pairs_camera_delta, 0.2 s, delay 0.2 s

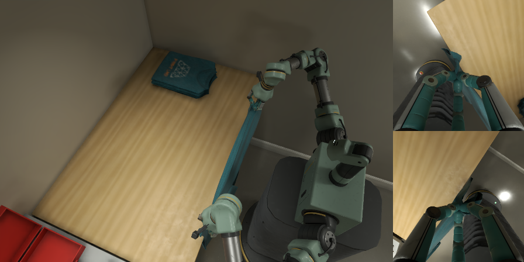R 272 -125 1311, -19 47 87, 91 41 -3, 2, tips 0 -5 147, 6 8 146, -11 6 144. L 43 342 1017, -19 46 87, -91 -41 2, 1, tips 0 4 146, 7 -8 146, -8 -6 141. Base. Camera 1297, -3 -54 -84

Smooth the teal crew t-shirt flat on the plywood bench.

R: position x=-38 y=+16 z=+54 rotation rx=-1.2 ry=+2.6 rz=-1.6 grip=+31 thumb thumb_x=+0 thumb_y=+29 thumb_z=-21 index index_x=-31 index_y=-23 index_z=-31 middle middle_x=+30 middle_y=-17 middle_z=-25 | L: position x=-38 y=+16 z=+54 rotation rx=-1.1 ry=+2.6 rz=-1.7 grip=+27 thumb thumb_x=+0 thumb_y=-27 thumb_z=-20 index index_x=-31 index_y=+23 index_z=-31 middle middle_x=+21 middle_y=+13 middle_z=-17 | base forward=+0 left=+0 turn_left=+0.0
